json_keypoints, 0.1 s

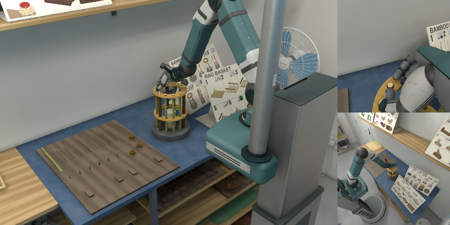R 635 -2 1078, 45 45 -77, 72 -69 2, 12, tips 18 27 106, 18 64 108, 7 43 74. Base. Camera -541 906 1764, 67 -56 -48, -65 -76 -2
{"arm": {"points": [581.2, -56.0, 1169.9, 623.6, 9.5, 1077.4, 646.9, -12.6, 1078.0], "thumb": [17.8, 26.6, 105.5], "index": [18.0, 64.0, 107.7], "middle": [6.5, 43.4, 73.6]}, "base": [0.0, 0.0, 0.000]}

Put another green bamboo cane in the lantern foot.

{"arm": {"points": [581.0, -54.3, 1174.9, 624.7, 10.0, 1082.3, 645.9, -10.2, 1082.8], "thumb": [17.8, 29.0, 105.8], "index": [18.0, 63.8, 107.6], "middle": [6.5, 43.4, 73.8]}}
